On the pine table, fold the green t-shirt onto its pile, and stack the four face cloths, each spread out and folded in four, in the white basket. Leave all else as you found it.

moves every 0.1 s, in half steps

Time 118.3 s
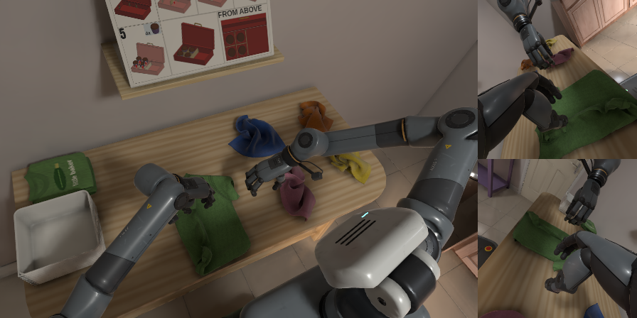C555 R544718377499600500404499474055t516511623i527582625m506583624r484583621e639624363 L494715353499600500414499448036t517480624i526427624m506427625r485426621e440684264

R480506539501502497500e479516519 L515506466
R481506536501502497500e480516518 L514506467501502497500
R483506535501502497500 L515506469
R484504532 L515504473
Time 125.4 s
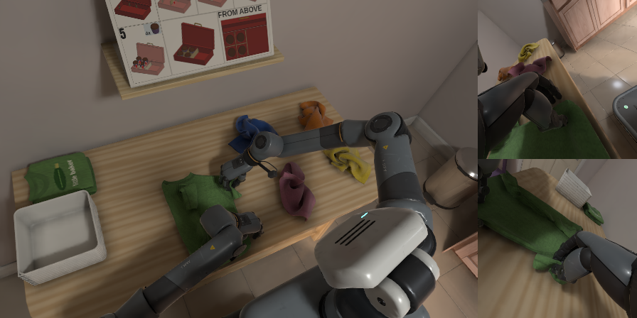C555 R520744393500600500404500473000t516541622i524556624m506556625r487551621e611647378 L534744344500600500413500450036t517480624i526427624m506427625r485426621e454703266

L500506500
L500504500
L500504500
L500506500
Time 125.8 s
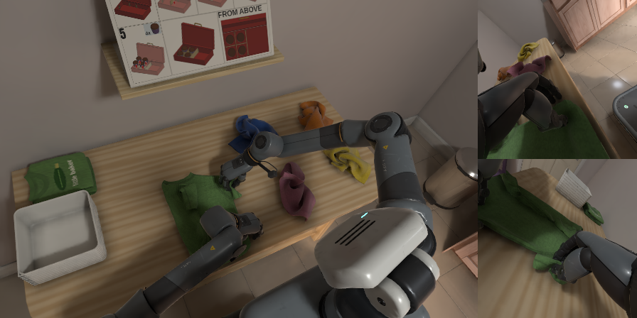C555 R520744393500600500404500473000t516541622i524556624m506556625r487551621e611647378 L534745344500600500413500450036t517480624i526427624m506427625r485426621e455703266

L500506500t500498500m500501500r500505500
L500506500t501492499i500504500m500502500r501506500
L500506500t500497500i500501500m500501500r500504500
L500506500t501491498i500505499m500503499r500503500
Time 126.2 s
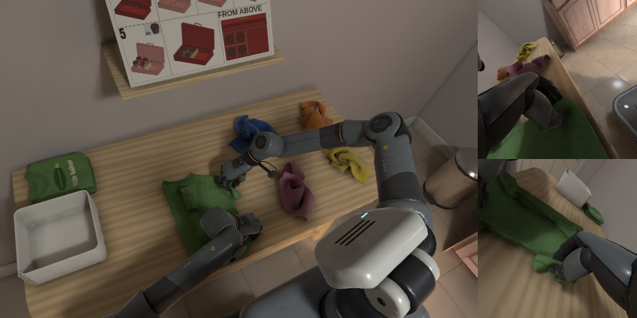C555 R520744392500600500404500473000t516541622i524556624m506556625r487551621e611647378 L534746344500600500413500450030t517476623i526429624m506428625r485431621e455704265

L499508498t500501500i500500501m500501500r500501500
Lt500494499i500504500m500502500r500503500
R500500500 Lt501488498i499507499m500503500
Lt501485497i499509498m500505499r500503500
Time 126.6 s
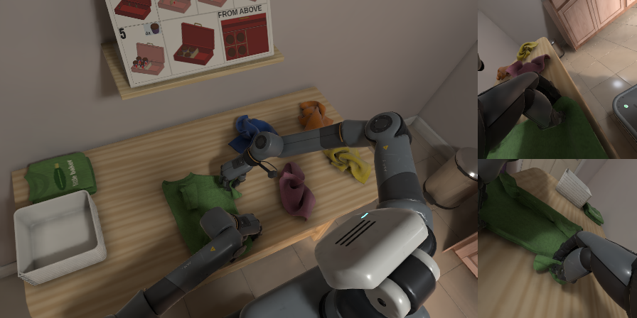C555 R520744392500600500404500473000t516541622i524556624m506556625r487551621e611647378 L534746344500600500413500450018t517468622i525435624m506431624r486434621e455704265

L499504498t502484495i499509497m500506498r500503500
Lt501492498i500505499m500505499r500503500
L499504498t500500501i500501500m500502500r500503500
Lt500505502i500498501r500503500
